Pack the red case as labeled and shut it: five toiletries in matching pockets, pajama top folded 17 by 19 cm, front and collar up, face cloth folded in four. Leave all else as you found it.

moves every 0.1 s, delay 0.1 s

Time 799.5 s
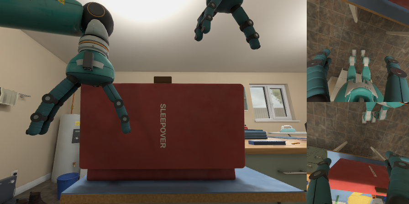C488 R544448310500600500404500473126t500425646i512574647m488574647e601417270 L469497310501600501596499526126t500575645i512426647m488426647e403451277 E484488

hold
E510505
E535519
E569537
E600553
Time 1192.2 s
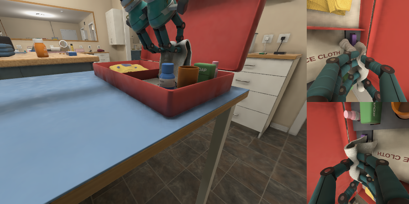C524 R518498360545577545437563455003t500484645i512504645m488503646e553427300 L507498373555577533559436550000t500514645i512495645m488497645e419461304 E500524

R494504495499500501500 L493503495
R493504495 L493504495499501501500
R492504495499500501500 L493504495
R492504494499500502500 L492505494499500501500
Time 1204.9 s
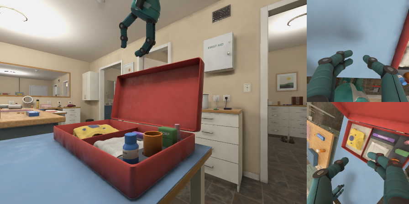C500 R485452351456580541584553488045t500469646i512531647m488530646e578432308 L404490297501600500566499575024t500521646i512480647m488480646e368448232 E488500

R513488514512489497500 L488500485
R513488515512489497500 L488499485
R513488514512489497500 L488499484
R513488514512489497500 L487500484
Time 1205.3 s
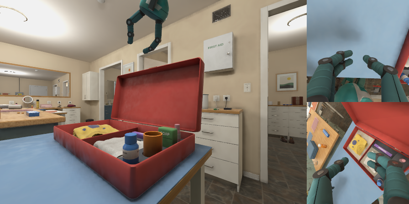C500 R490446357451574546586549512045t500469646i512531647m488530646e583434307 L399490290501600500566499575024t500521646i512480647m488480646e367448223 E488500

R513489514512489497500 L487500485
R513489515513488497500 L487500485
R514488515513488497500 L487500485
R514488515512489497500 L488500485
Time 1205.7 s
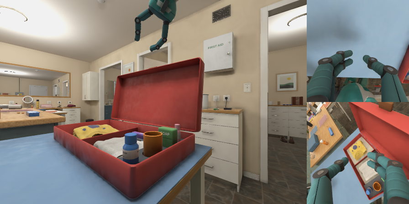C500 R496441364446567551584540536045t500469646i512531647m488530646e588436306 L393490283501600500566499575024t500521646i512480647m488480646e366448214 E488500

R513488515512489497500 L488500485
R513490517512489496500 L488500485
R515493519512489496500 L487500485
R516494522513490496500 L487500485
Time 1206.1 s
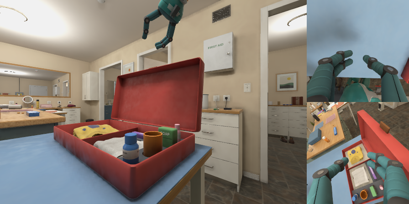C500 R502436371441561553578528556045t500469646i512531647m488530646e591438305 L388490277501600501566499575024t500521646i512480647m488480646e367448206 E488500

R517497524513491495500 L488500485
R514497522512492496500 L490500487
R511499518509494497500 L492500490
R507499512506496498500 L495500494
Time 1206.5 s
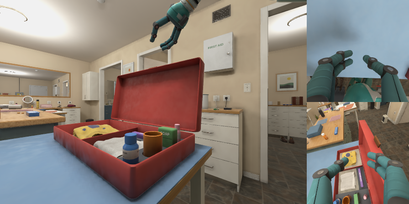C500 R508434379438555555572513568045t500469646i512531647m488530646e593441306 L383490271501600501566499575024t500521646i512480647m488480646e368448200 E488500

R505500507504498499500 L497500496
R502500503 L498500498
hold
hold
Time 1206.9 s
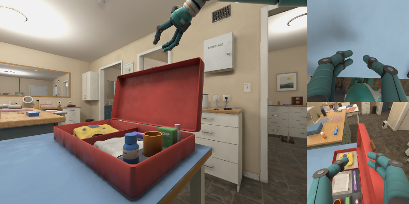C500 R510434383436553556570508571045t500469646i512531647m488530646e593442306 L382490269501600500566499575024t500521646i512480647m488480646e368448197 E488500

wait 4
R499500500
hold
hold
hold
R502500502
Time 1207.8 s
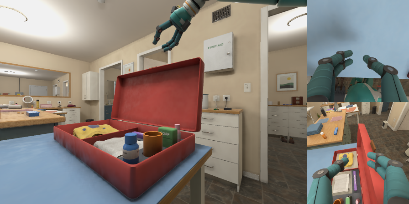C500 R510434383437553557570508571045t500469646i512531647m488530646e593442306 L382490269500600500566499575024t500521646i512480647m488480646e368448198 E488500

R504500504500499500500
R506502509499499501500
R509503514499499501500
R513504519499498502500
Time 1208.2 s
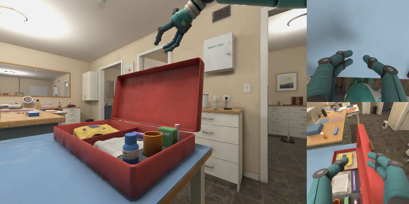C500 R512434386435553555569509572045t500469646i512531647m488530646e593443307 L382490269500600500566499575024t500521646i512480647m488480646e368448198 E488500

R516503522499497502500
R517504524499498502500
R517504524499498503500
R514503520
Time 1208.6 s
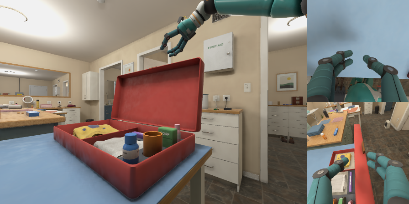C500 R518436395432551552566512574045t500469646i512531647m488530646e590445309 L382490269500600500566499575024t500521646i512480647m488480646e368448198 E488500

R512502516500499501500
R507501511500499501500
R504501506
R502500503
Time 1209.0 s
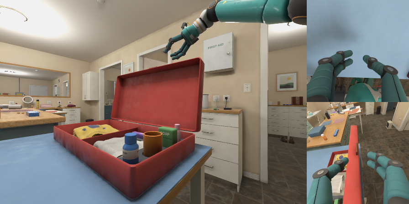C500 R523437402429550550564514576045t500469646i512531647m488530646e585446311 L382490269500600500566499575024t500521646i512480647m488480646e368448198 E488500

hold
hold
hold
R499501500t500505500i500495500m500495500
R497503501
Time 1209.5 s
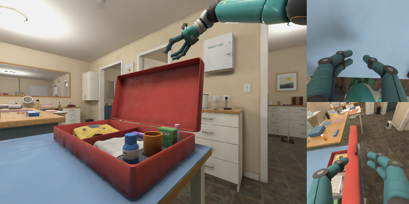C500 R523437402429550550564514576044t500469646i512530647m488530646e584446311 L382490269500600500566499575024t500521646i512480647m488480646e368448198 E488500

R494506503t500505500i500495500
R491508504t500505500i500495500m500495500
R487511505501500500500t500505500i500495500m500495500
R484513506t500501500i500499500m500499500
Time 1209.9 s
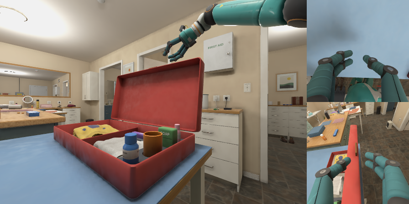C500 R519440404430550551564513576031t500476646i512524647m488524646e583448313 L382490269500600500566499575024t500521646i512480647m488480646e368448198 E488500

R484514507t500506498i500495499m500496499
R484513507t500501500i500498500m500498500
R483513507501500499500t500506498i500496499m500496499
R484513508t500509497i500493498m500493498
